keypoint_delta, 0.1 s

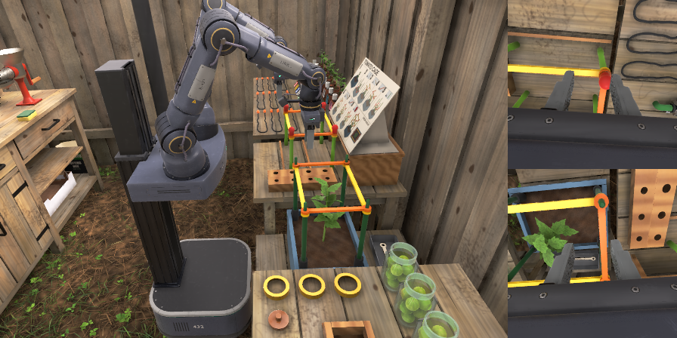R 157 531 1004, 0 100 0, 0 0 100, 45. L 88 543 1500, -1 100 0, 1 0 100, 45. Base. Camera 1561, -3 53 85, 100 6 0

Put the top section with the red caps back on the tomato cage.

R500501551500500502500499502 L514506506502500500503500500 B500500500
